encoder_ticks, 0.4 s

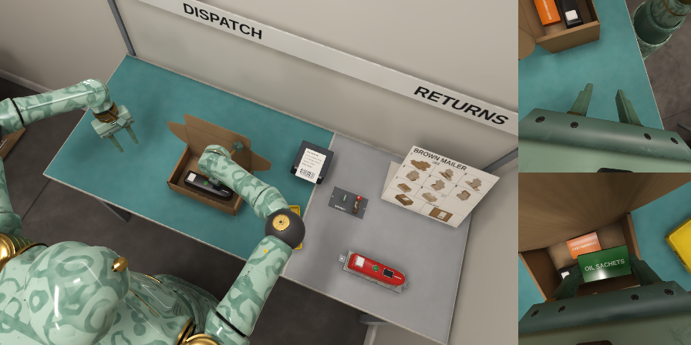R joints 98 13 -111 85 106 -79 100, 526 -44 124, 19 -1 -98, -6 -100 0, 83. L joints 104 51 -117 83 147 -85 -73, 485 288 154, -19 -34 -92, -87 49 0, 42. Torso joints 362. Base. Camera 157 -275 1235, 36 11 -93, 41 -91 5
3168,2200,785,3013,3248,1147,3191,83,3232,2628,715,2994,3721,1079,1214,42,362,0,0,2048

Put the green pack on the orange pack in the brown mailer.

3133,2089,814,2865,3264,1136,3111,78,3233,2628,715,2995,3721,1080,1215,42,362,0,0,2048
